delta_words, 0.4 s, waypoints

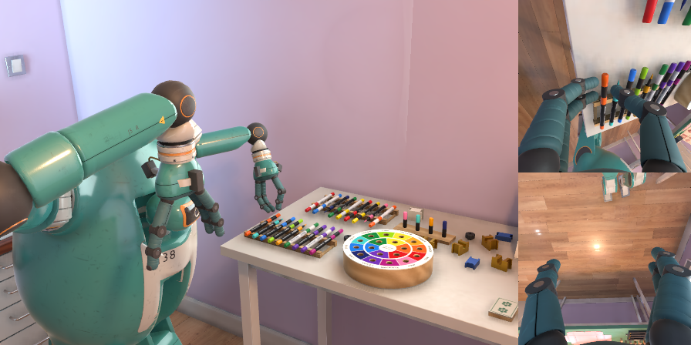R -143 430 893, 0 100 0, 60 1 80, 126, tips 0 -75 146, 12 74 147, -12 74 147. L 11 717 1721, 19 91 -37, 74 -38 -56, 16, tips 0 17 146, 12 -16 146, -12 -16 146. Base. Camera 764, -2 33 94, 100 5 0

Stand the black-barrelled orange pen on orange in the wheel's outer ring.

R right 0 tipaway 0 L right 5 down 23 near 10 tipaway 0 open 1t500500500i500500500m500500500 B500500500
